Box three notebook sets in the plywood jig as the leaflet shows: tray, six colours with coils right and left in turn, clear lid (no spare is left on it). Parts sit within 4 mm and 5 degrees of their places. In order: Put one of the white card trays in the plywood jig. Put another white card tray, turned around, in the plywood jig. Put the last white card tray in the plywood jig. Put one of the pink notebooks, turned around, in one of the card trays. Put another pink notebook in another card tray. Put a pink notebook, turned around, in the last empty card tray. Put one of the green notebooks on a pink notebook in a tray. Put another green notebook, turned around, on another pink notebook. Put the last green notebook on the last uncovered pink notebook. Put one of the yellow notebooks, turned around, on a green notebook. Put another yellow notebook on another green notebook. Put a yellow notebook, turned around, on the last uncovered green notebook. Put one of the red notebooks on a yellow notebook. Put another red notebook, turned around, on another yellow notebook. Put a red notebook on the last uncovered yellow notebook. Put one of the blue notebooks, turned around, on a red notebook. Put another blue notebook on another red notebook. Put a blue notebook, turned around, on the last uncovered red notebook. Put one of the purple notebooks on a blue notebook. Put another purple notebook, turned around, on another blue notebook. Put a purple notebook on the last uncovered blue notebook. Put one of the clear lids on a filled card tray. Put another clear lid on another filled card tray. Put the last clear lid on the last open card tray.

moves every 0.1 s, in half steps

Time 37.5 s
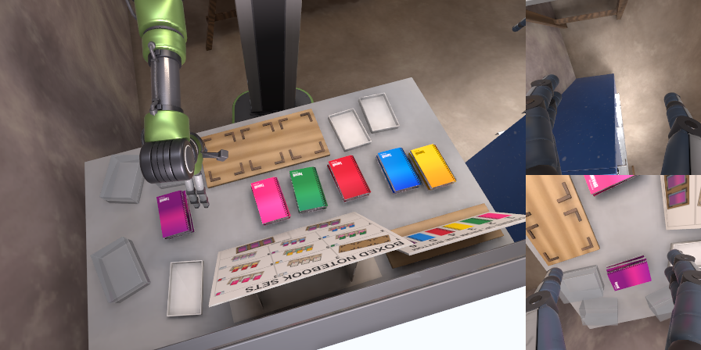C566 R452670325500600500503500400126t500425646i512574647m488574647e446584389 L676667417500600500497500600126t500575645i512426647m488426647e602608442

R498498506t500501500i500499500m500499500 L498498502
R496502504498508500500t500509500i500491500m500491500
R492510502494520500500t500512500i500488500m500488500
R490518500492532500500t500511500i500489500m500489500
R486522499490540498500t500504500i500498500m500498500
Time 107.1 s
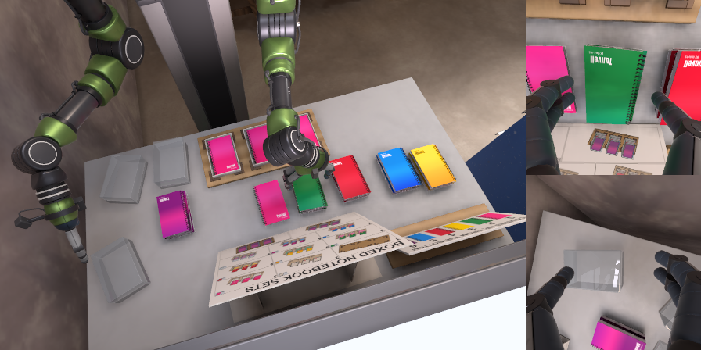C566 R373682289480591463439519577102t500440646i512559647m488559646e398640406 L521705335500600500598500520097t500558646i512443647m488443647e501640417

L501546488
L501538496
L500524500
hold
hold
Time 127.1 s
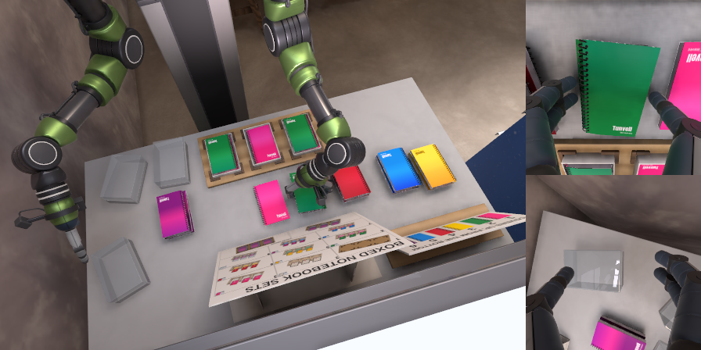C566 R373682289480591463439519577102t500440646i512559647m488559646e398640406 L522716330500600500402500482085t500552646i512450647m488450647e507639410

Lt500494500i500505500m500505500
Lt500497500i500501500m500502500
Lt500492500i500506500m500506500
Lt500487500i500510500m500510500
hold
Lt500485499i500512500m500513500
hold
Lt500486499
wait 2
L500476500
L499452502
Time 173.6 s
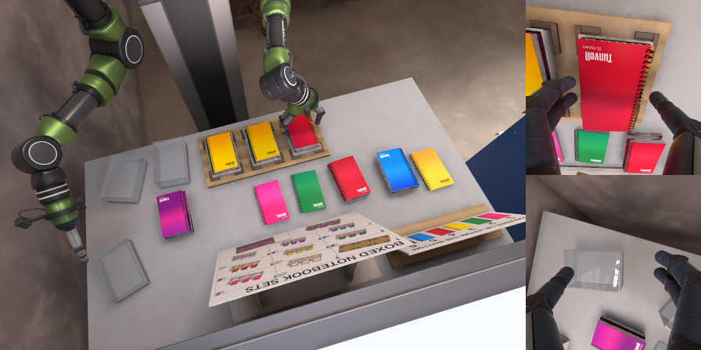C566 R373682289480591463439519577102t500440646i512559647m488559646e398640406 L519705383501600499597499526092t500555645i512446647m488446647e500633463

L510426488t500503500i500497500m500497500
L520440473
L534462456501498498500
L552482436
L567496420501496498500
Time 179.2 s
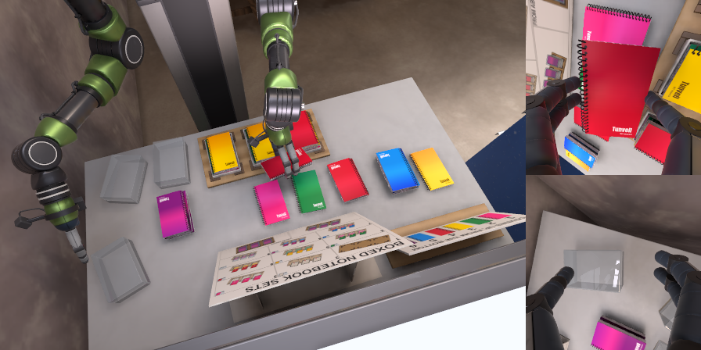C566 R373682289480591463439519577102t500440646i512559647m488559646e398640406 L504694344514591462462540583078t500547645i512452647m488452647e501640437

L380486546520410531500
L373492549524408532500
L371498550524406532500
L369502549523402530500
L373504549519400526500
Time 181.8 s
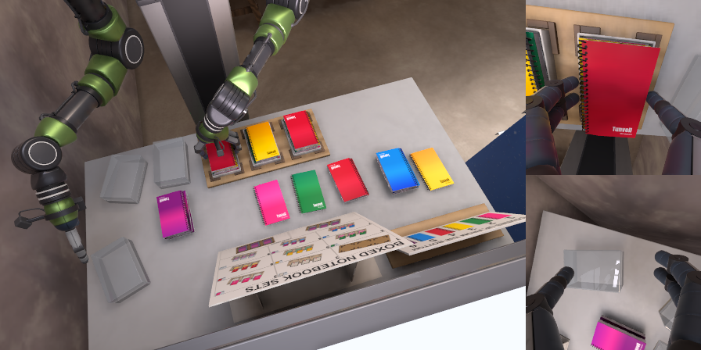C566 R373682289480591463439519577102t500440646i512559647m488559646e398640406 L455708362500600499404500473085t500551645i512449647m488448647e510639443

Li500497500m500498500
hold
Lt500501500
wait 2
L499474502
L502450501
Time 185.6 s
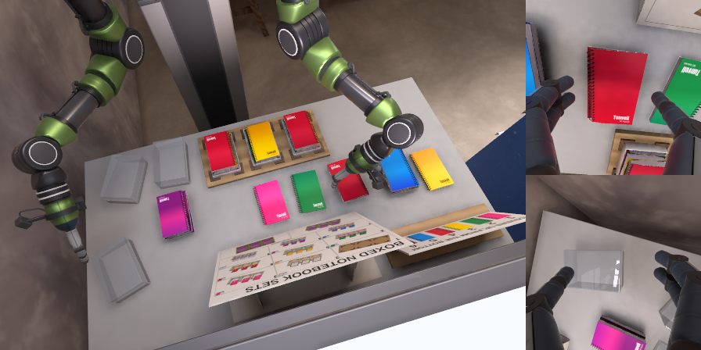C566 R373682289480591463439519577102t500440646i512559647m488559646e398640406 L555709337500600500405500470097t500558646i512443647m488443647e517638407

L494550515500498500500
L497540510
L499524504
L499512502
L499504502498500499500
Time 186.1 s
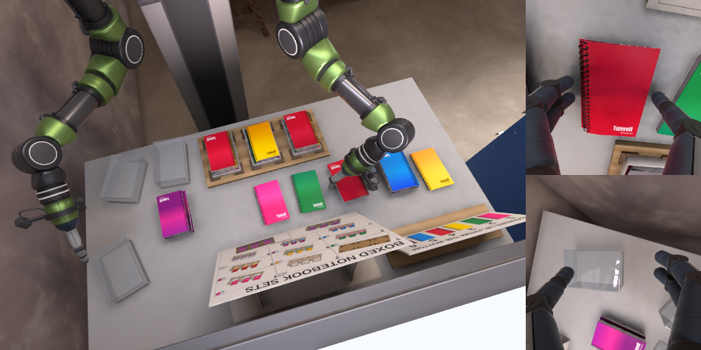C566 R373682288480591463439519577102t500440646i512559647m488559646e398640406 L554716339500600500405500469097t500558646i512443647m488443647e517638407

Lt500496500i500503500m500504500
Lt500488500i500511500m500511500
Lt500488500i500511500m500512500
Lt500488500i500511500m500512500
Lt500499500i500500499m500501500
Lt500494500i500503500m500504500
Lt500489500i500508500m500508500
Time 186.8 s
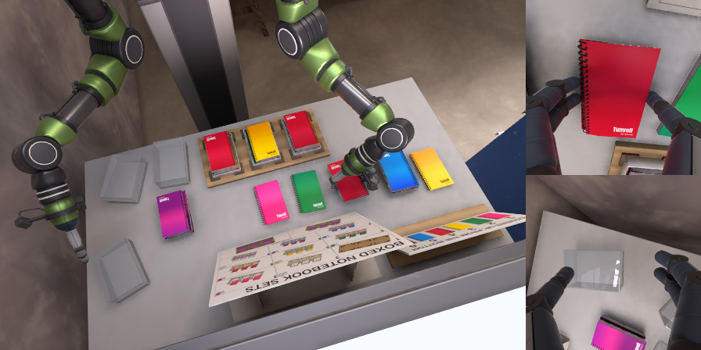C566 R373682289480591463439519577102t500440646i512559647m488559646e398640406 L554717339500600500405500469080t500549646i512451646m488452647e516638407

Lt500487499i500510500m500510500
Lt500485499i500512500m500513500
hold
Li500513500
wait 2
L500474500
L498448501
L489426503
L472418509
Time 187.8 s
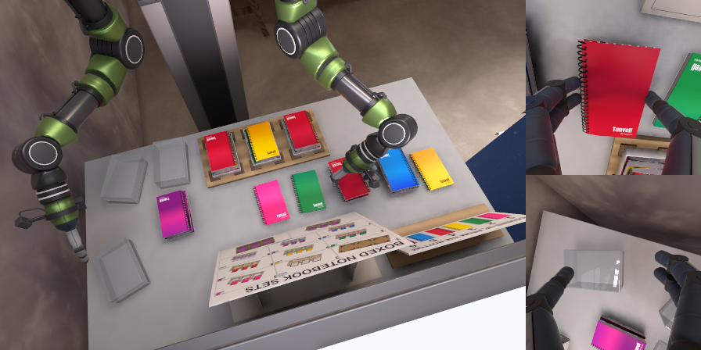C566 R373682288480591463439519577102t500440646i512559647m488559646e398640406 L554711339500600499405500469078t500547645i512452647m488452647e515638409

L443428517501498498500
L416444525
L390460533502496499500
L377470537502496499500
L369476543
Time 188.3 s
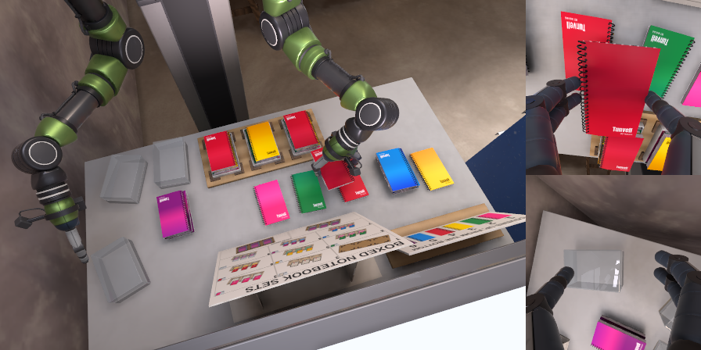C566 R373682289480591463439519577102t500440646i512559647m488559646e398640406 L537699343502600500406502467078t500547645i512452647m488452647e505640420

L367480549501498498500
L370484560499500498500
L374486568498502499500
L377486572498506501500
L380486575499508504500
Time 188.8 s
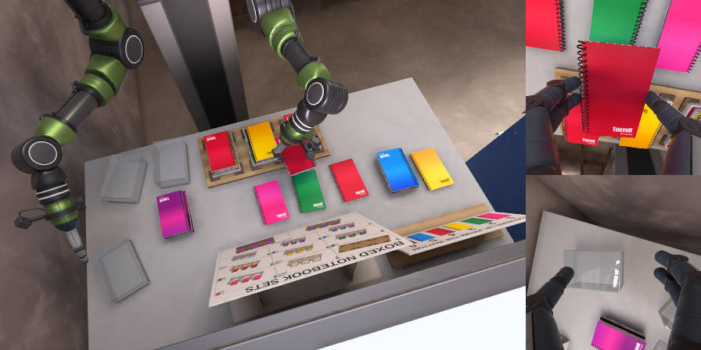C566 R373682289480591463439519577102t500440646i512559647m488559646e398640406 L511696354504600500405504468078t500547645i512452647m488452647e495639441

L386486577500508506500
L395488576500508506500
L412500566500508506500
L432516555
L456536537499504504500
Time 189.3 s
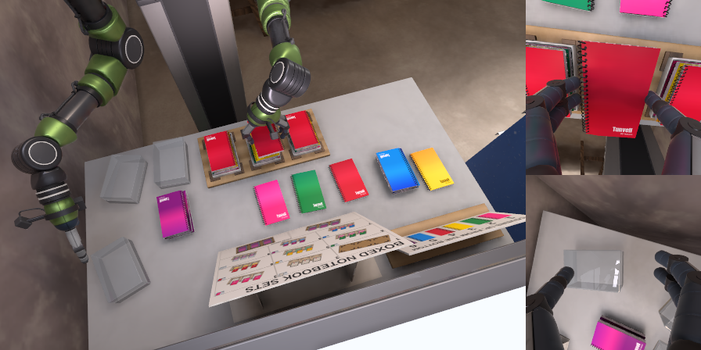C566 R373682289480591463439519577102t500440646i512559647m488559646e398640406 L492695367501600500404501473078t500547645i512452647m488452647e497635458

L476548524
L490540514499502502500
hold
hold
hold
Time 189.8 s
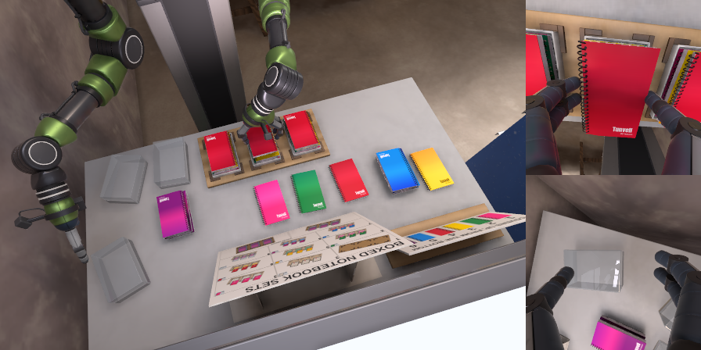C566 R373682289480591463439519577102t500440646i512559647m488559646e398640406 L487702371500600500403500474078t500547645i512452647m488452647e499634461

hold
L500514500
L499526502
L499532502
L499530502501500498500t500489500i500509500m500509500
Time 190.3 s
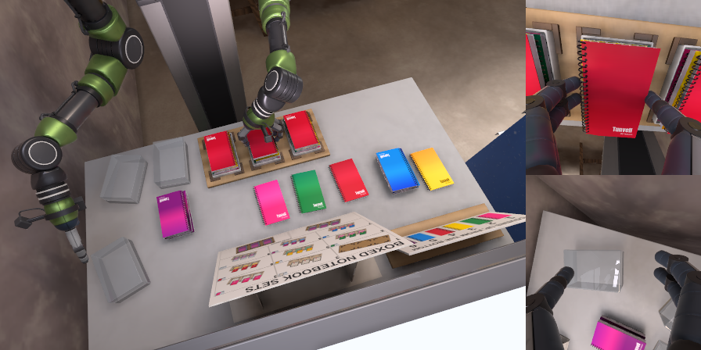C566 R373682289480591463439519577102t500440646i512559647m488559646e398640406 L487706371500600500403500474078t500547645i512452647m488452647e499634460

Lt500496500i500503500m500503500
Lt500501500i500499500m500499500
L499502502t500502500i500498500m500498500
Lt500503500i500497500m500497500
Lt500504500i500496500m500496500
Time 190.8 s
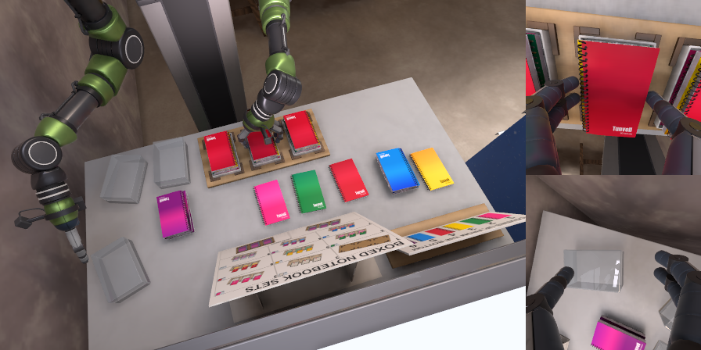C566 R373682289480591463439519577102t500440646i512559647m488559646e398640406 L487707371501600500403501474083t500550645i512449647m488449647e499634460

Lt500506500i500495500m500495500
Li500497500m500497500
hold
Lt500501500
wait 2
L500474500
L503450497498502499500
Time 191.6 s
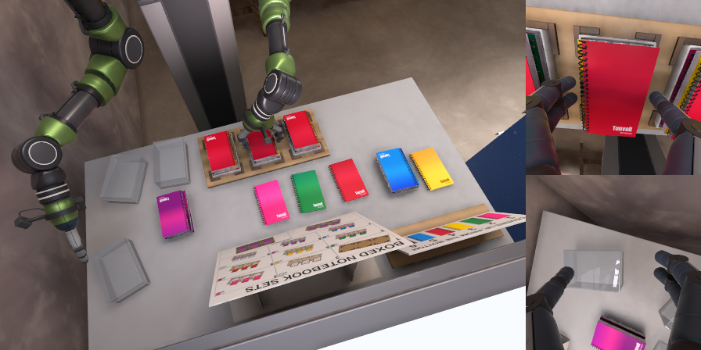C566 R373682289480591463439519577102t500440646i512559647m488559646e398640406 L487707371501600500403501474092t500555646i512446647m488446647e499634460

L515434486493510494500
L529436473489518488500t500503500i500497500m500497500
L552448451480532477500
L572462431474546469500
L591476418469560462500
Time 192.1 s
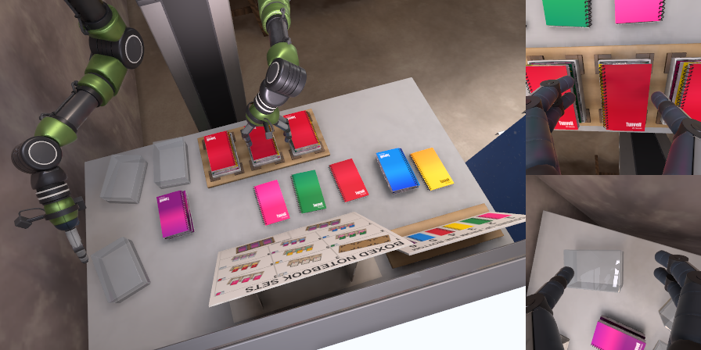C566 R373682289480591463439519577102t500440646i512559647m488559646e398640406 L494695364510599490401509489097t500558646i512444647m488444647e498635457

L602486415469570456500
L610496424474578453500
L615500435479586452500
L615506454485592452500
L615508471493594454500
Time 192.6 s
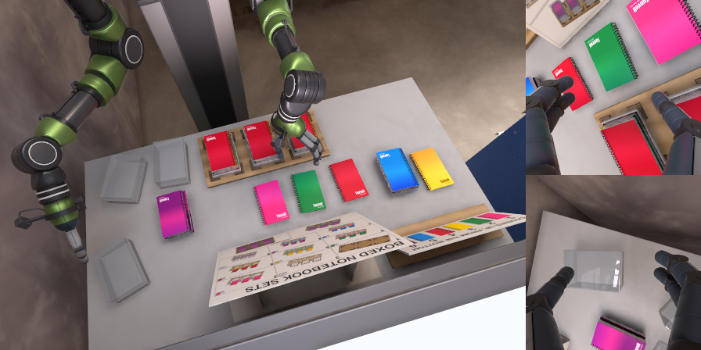C566 R373682288480591463439519577102t500440646i512559647m488559646e398640406 L517694348526589461416540537097t500558646i512443647m488443647e495638446

L610512486498596456500
L608510494504596459500
L607510498509598461500
L608508500513598462500
L611506505518598461500
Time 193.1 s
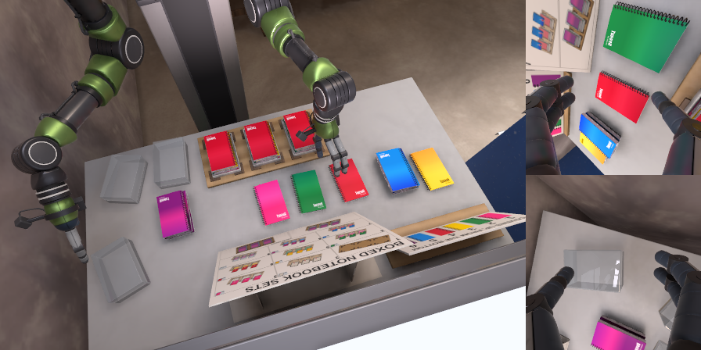C566 R373682289480591463439519577102t500440646i512559647m488559646e398640406 L539696345517583447471556578097t500558646i512443647m488443647e495640438

L614504508523598463500
L618500509527598466500
L620496510532598468500
L619494512536598469500
L616494515539596472500
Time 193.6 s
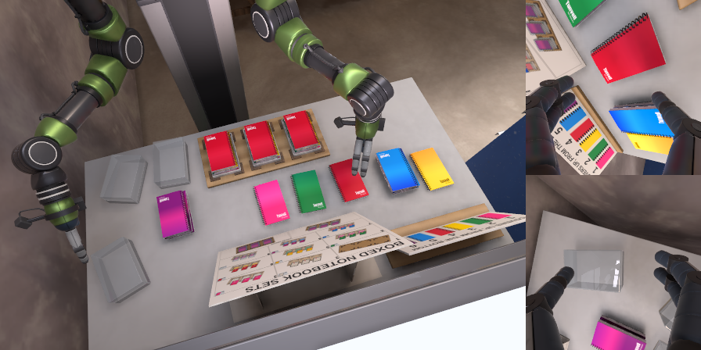C566 R373682288480591463439519577102t500440646i512559647m488559646e398640406 L562696347502590456541540582097t500558646i512443647m488443647e501641425

L610496515541596474500
L606498516545594476500
L597504516546590478500
L590508514545584480500
L571518512538568484500
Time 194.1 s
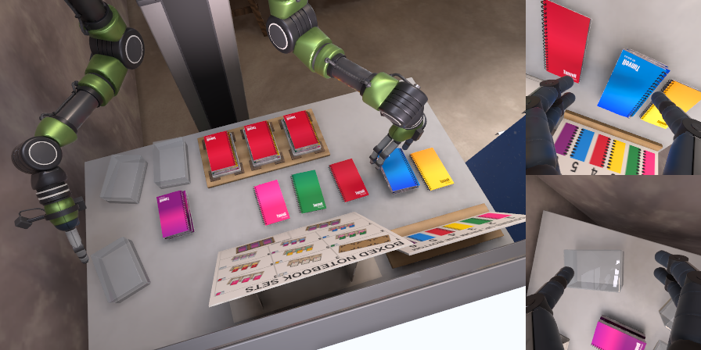C566 R373682289480591463439519577102t500440646i512559647m488559646e398640406 L583697350496599486588510546097t500558646i512443647m488443647e511639414

L554526509529550488500
L531522507517530492500
hold
hold
hold
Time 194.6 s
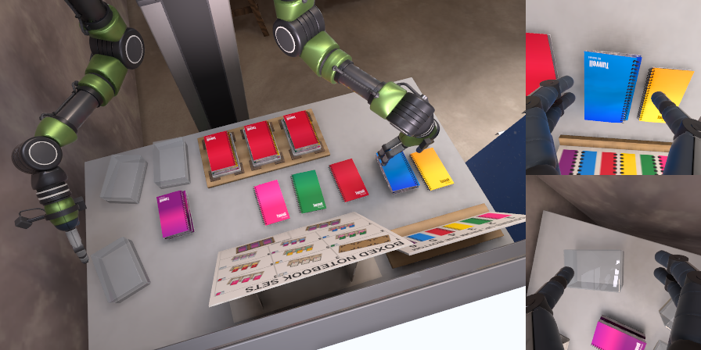C566 R373682289480591463439519577102t500440646i512559647m488559646e398640406 L590701352499600500597501525097t500558646i512443647m488443647e515638411

hold
hold
hold
L497514489501502498500
L496528478501504498500
L497542474
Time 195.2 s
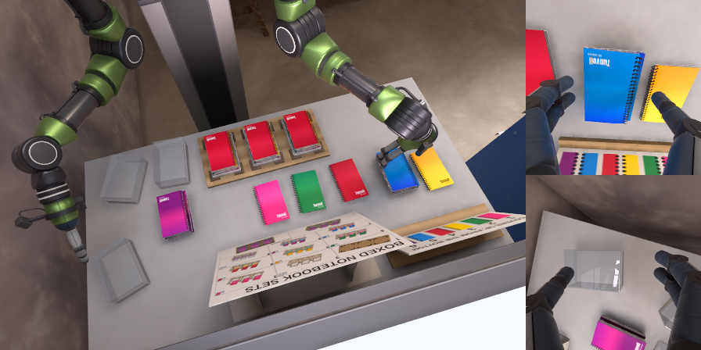C566 R373682289480591463439519577102t500440646i512559647m488559646e398640406 L590703350500600500597500524097t500558646i512443647m488443647e515638410

L498550479500504500500
L498548487
L497538495
L498524499
hold
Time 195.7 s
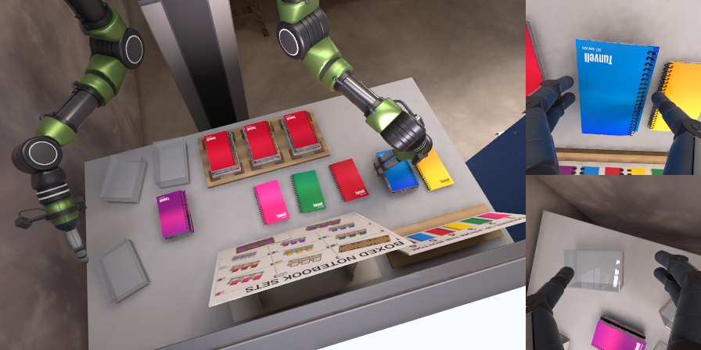C566 R373682289480591463439519577102t500440646i512559647m488559646e398640406 L590712347500600500597500523097t500558646i512443647m488443647e517637407

hold
Lt500496500i500504500m500503500
Lt500488500i500512500m500511500
Lt500488500
Lt500488500i500512500m500511500
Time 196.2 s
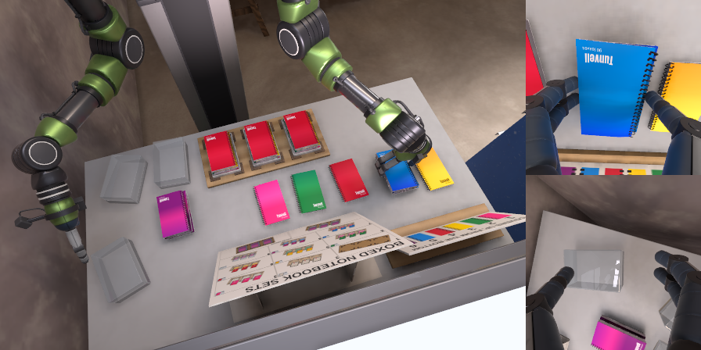C566 R373682289480591463439519577102t500440646i512559647m488559646e398640406 L590712347500600500597500523081t500550646i512452647m488451647e517637407

Lt500499500i500501500m500501500
Lt500494500i500504500m500504500
Lt500488500i500508500m500508500
Lt500486500i500510500m500509500
Lt500485499i500512500m500511500
Li500513500
Lm500512500
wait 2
L499474502
L498450501500498500500
L485430502498486501500
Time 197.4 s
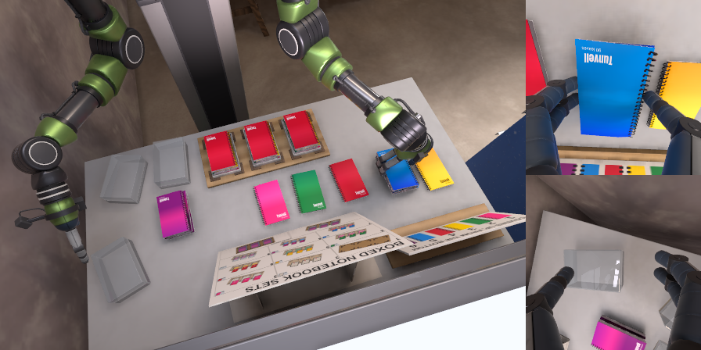C566 R373682289480591463439519577102t500440646i512559647m488559646e398640406 L590709347500600500597500523078t500547645i512452647m488452647e517638407

L467428505495472503500
L444442507490448505500
L424462509487428509500
L405484512485412510500
L394496513481402507500
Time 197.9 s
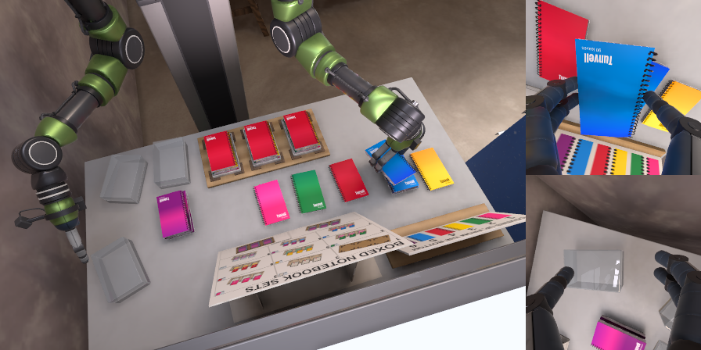C566 R373682289480591463439519577102t500440646i512559647m488559646e398640406 L580699348498600494586505550078t500547645i512452647m488452647e512639411

L383502514479398508500
L378502512475398507500
L374500511468400509500
L372494509464400510500
L374488509461402512500
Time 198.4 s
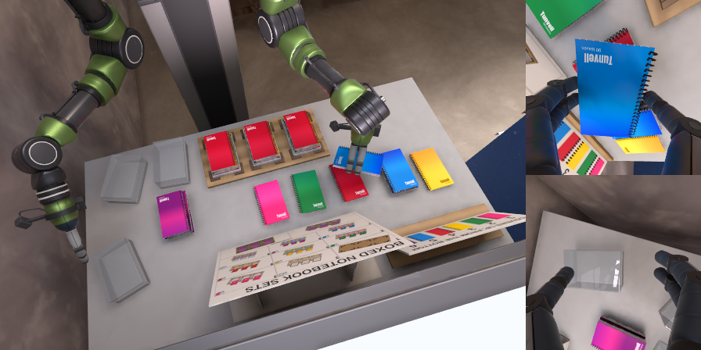C566 R373682289480591463439519577102t500440646i512559647m488559646e398640406 L554699349505596473527525593078t500547645i512453647m488452647e503641422

L379480508463402514500
L383476514467402520500
L389474518472402523500
L388476528483402528500
L386480535492402533500
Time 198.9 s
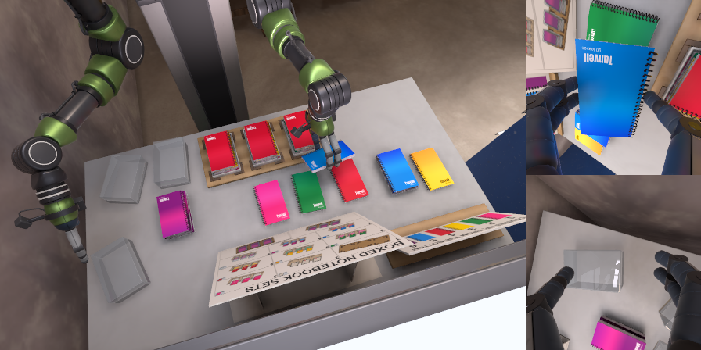C566 R373682289480591463439519577102t500440646i512559647m488559646e398640406 L533695350518590460467544584078t500547645i512453647m488452647e496640439

L383486543506404537500
L379492550515406540500
L380494555522406540500
L381498559525406536500
L387498559523402534500
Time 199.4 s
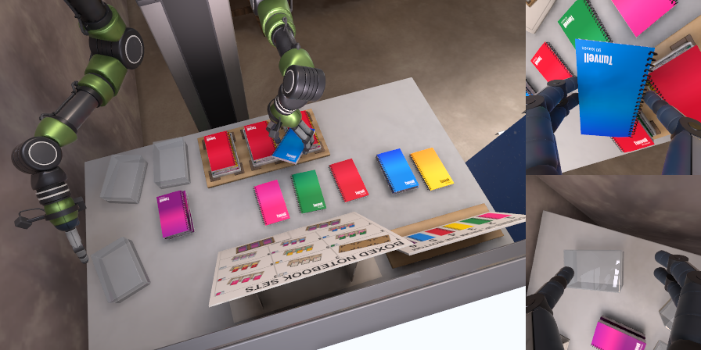C566 R373682288480591463439519577102t500440646i512559647m488559646e398640406 L510692359518596479414526544078t500547645i512453647m488452647e496638448

L393500559520402533500
L406508552516408530500
L421522544512420529500
L443538531508440521500
L465548521504460514500
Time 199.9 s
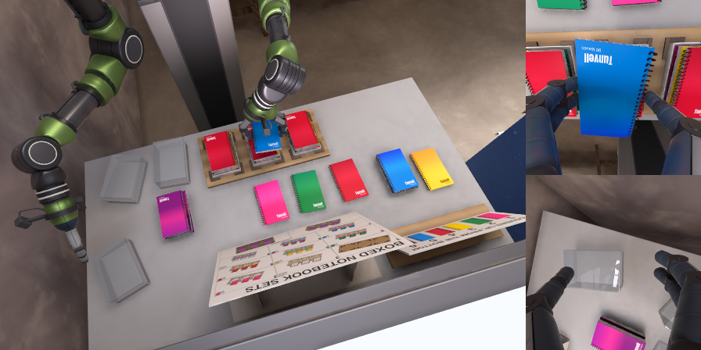C566 R373682289480591463439519577102t500440646i512559647m488559646e398640406 L489695370504600499402504482078t500547645i512453647m488452647e498634459

L482538511
L493522504499490504500
L498508501
hold
hold
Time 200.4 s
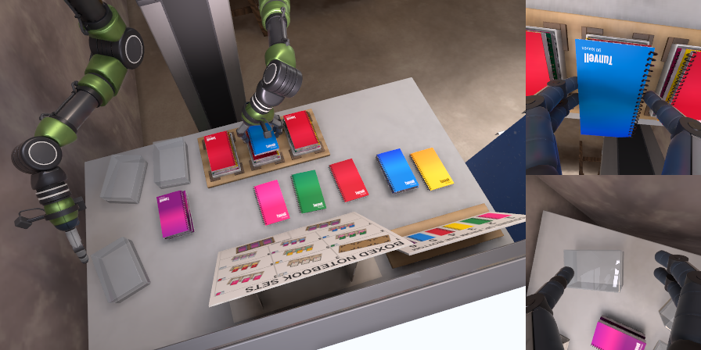C566 R373682289480591463439519577102t500440646i512559647m488559646e398640406 L487700371501600500404501473078t500547645i512453647m488452647e499634461

hold
L500512500
L502524501
L502530501
L502528501t500490500i500509500m500509500
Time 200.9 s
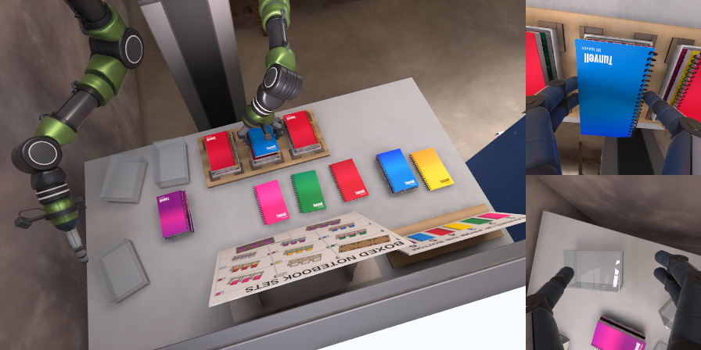C566 R373682289480591463439519577102t500440646i512559647m488559646e398640406 L487703371501600500404501473078t500547645i512453647m488452647e499634461

Lt500497500i500503500m500503500
L499508502t500501500i500499500m500499500
Lt500502500i500498500m500498500
Lt500503500i500497500m500497500
Lt500504500i500496500m500496500
Lt500505500i500495500m500495500
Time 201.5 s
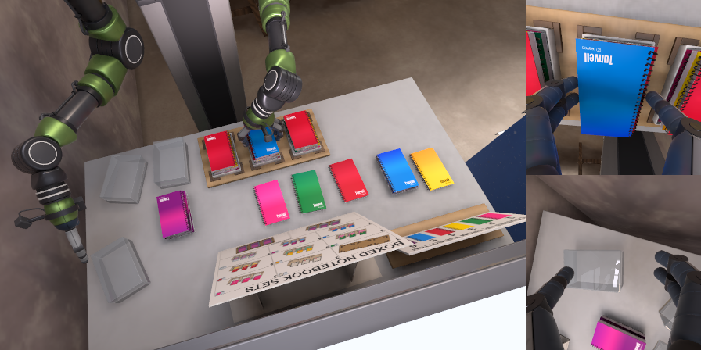C566 R373682289480591463439519577102t500440646i512559647m488559646e398640406 L487705371501600500404501473085t500551645i512449647m488449647e499634461

Li500497500m500497500
hold
hold
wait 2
L500476500
L502450501500504500500
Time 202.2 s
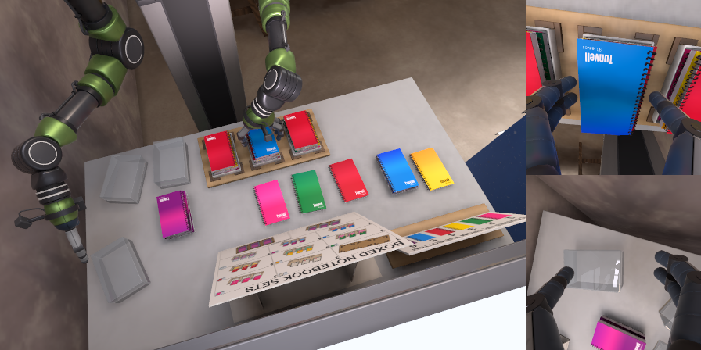C566 R373682289480591463439519577102t500440646i512559647m488559646e398640406 L487704371501600500404501473091t500555646i512447647m488446647e499634461

L513432500495514494500
L527430500491530487500t500503500i500496500m500497500
L545444496486550477500
L560460493484568470500
L576476489481582465500
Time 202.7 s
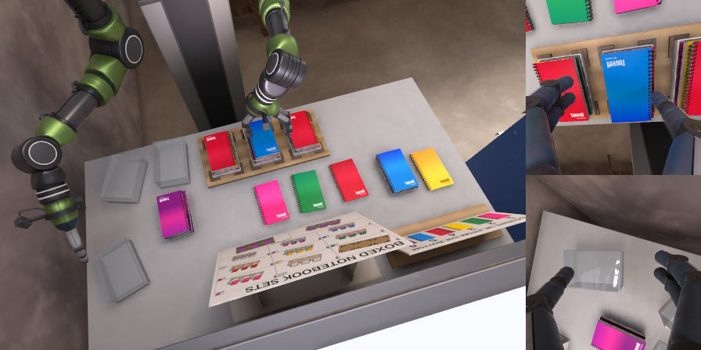C566 R373682289480591463439519577102t500440646i512559647m488559646e398640406 L495692370512599490401512502097t500557646i512443647m488444647e498634461

L583486487482590463500
L592492485485594464500
L600494485488594463500
L606494485492592464500
L609496484496590465500
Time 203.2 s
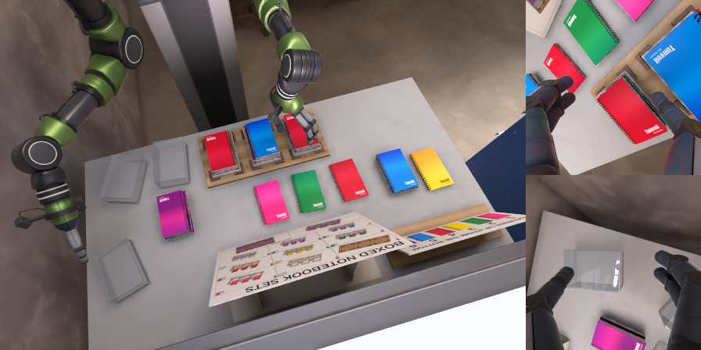C566 R373682289480591463439519577102t500440646i512559647m488559646e398640406 L515690366522592468427537557097t500558646i512443647m488444647e492635457

L609500482499588468500
L610504480503588470500
L612510481506588471500
L614512481510590472500
L618516480514592473500
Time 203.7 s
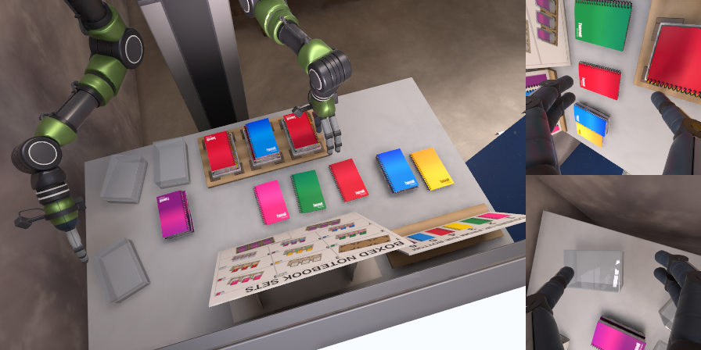C566 R373682289480591463439519577102t500440646i512559647m488559646e398640406 L537692362515589457483545588097t500558646i512443647m488444647e490638447

L623518479518594474500
L627520479523596478500
L632522476527598479500
L631520473529600479500
L627518472531600480500
